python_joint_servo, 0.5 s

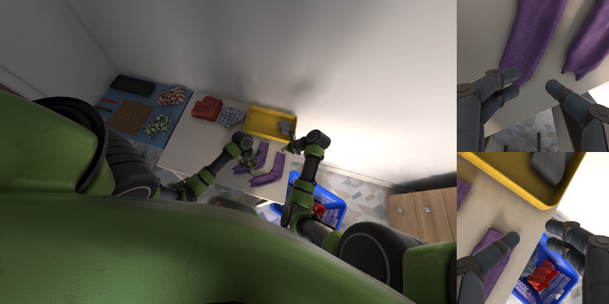R joints 5 5 95 28 -101 43, 564 -208 865, 48 -3 -88, 56 -76 33, 30, tips 0 -24 146, 12 23 147, -12 23 146. L joints -28 -4 105 40 -104 91, 355 1 859, 1 1 -100, -59 -81 -1, 29, tips 0 23 145, 12 -23 147, -12 -23 147. Torso joints 689. Base. Camera 88 18 1670, 37 12 -92, 31 -95 0
right.servo_j([0.080, 0.095, 1.658, 0.488, -1.764, 0.756])
right.gripper.move(0.030)
right.move_thumb(0.000, -0.024, 0.146)
right.move_index(0.012, 0.023, 0.147)
right.move_middle(-0.012, 0.023, 0.146)
left.servo_j([-0.485, -0.070, 1.837, 0.700, -1.818, 1.582])
left.gripper.move(0.029)
left.move_thumb(0.000, 0.023, 0.145)
left.move_index(0.012, -0.023, 0.147)
left.move_middle(-0.012, -0.023, 0.147)
torso.move(0.689)
base.move(0.000, 0.000, 0.000)

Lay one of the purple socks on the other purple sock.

right.servo_j([0.076, 0.090, 1.630, 0.603, -1.739, 1.192])
right.move_middle(-0.012, 0.023, 0.147)
left.servo_j([-0.618, -0.007, 1.732, 0.705, -1.763, 1.589])
left.gripper.move(0.030)
left.move_thumb(0.000, 0.024, 0.145)
